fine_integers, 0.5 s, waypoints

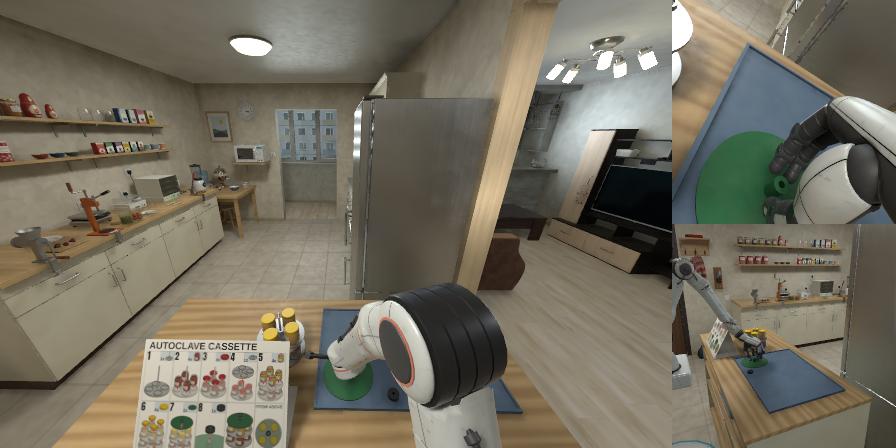R 595 112 38, 5 -1 -100, 97 -24 5, 27, tips 21 42 176, 34 90 178, 9 90 178, -14 57 93, -30 55 85. Base. Camera 35 157 819, 93 0 -37, 0 -100 0
59456,11240,3763,24458,19041,458,2699,2092,4203,17620,3375,9041,17808,906,9022,17785,-1373,5733,9339,-3013,5512,8452,0,0,0

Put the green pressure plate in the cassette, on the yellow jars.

59454,11235,3497,24450,18985,488,1191,2101,4759,17619,3378,8036,17815,905,8170,17786,-1385,5728,9295,-2978,5504,8439,9,-40,4
